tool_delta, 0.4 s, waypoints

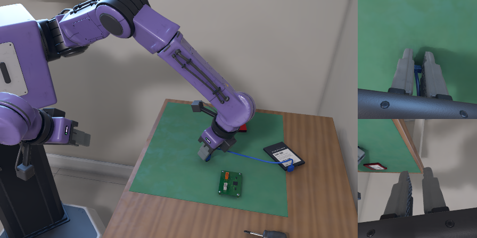R -229 499 605, 35 72 60, -93 22 28, 19. L 74 642 721, -29 91 29, 70 0 71, 15. Camera 669, 0 59 81, 100 0 0

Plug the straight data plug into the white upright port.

R500499501500500500500 L499499503500506500496
